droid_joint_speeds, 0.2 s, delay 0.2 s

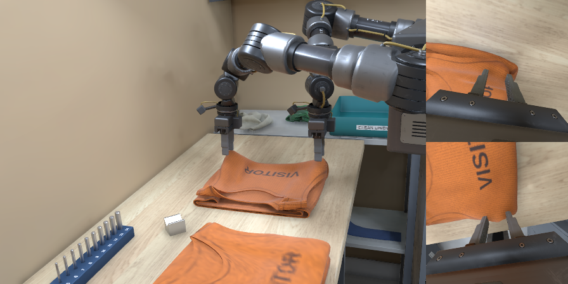R joints 106 -3 -108 120 -66 5 20, 360 -4 989, 0 0 -100, 20 -98 0, 38. L joints 102 -8 -127 53 -63 29 -14, 650 51 989, 5 1 -100, 20 -98 0, 38. Torso joints 788. Base. Camera -75 1183 1470, 54 -78 -32, -84 -54 -8

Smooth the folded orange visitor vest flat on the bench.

[-0.10, -0.02, -0.07, -0.03, 0.01, -0.11, -0.03, 0.65, -0.08, -0.01, -0.02, -0.03, 0.04, -0.04, 0.00, 0.65, 0.000, 0.000, 0.000, 0.00]
